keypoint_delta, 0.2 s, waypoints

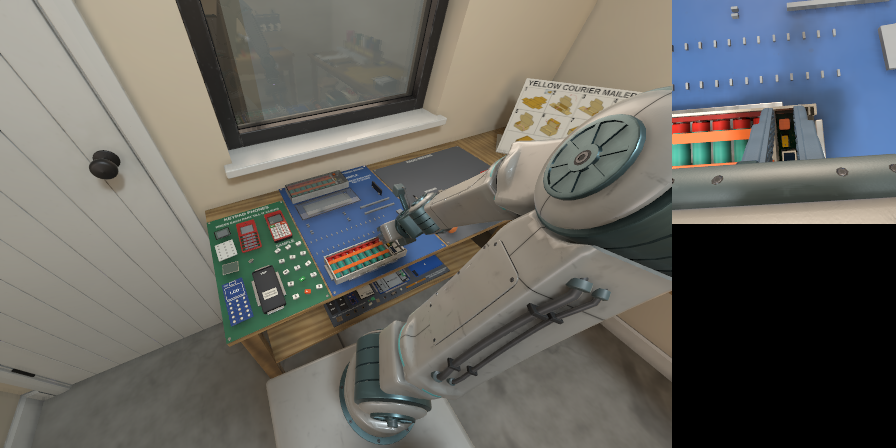R 146 544 475, -23 85 48, 90 -1 43, 18. Base. Camera 585, 0 72 69, 100 0 0

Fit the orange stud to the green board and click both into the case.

R499494502509513480509513480 B500500500
